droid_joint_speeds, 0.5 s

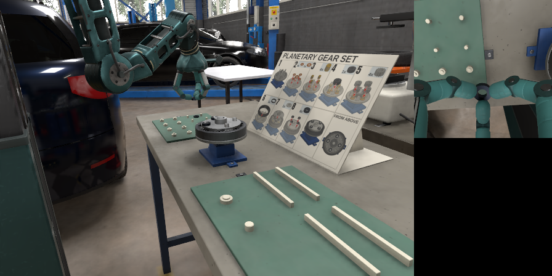R joints -18 1 121 18 -85 157, 401 140 127, 1 1 -100, -70 -71 -1, 17, tips 0 -18 137, 15 9 137, -13 8 137. Torso joints 843. Base. Camera -18 -715 318, 45 83 -32, 87 -49 -5

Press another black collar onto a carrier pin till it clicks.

[0.80, -0.14, 0.19, 0.30, -0.22, -0.40, 0.98, 0.000, 0.007, -0.005, -0.006, -0.004, -0.007, 0.007, -0.003, -0.007, 0.000, 0.000, 0.000, 0.000]
